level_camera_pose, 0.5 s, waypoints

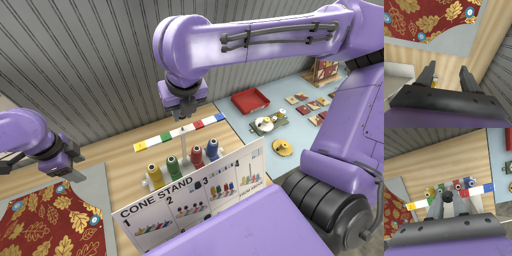R -28 319 281, -8 97 24, 94 0 35, 25. L -349 464 183, 0 100 0, -42 0 91, 59. Base. Head -25 54. Camera 636, 0 81 59, 100 0 0
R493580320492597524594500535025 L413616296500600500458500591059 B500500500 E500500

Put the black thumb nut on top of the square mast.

R493584316490597522591500542000
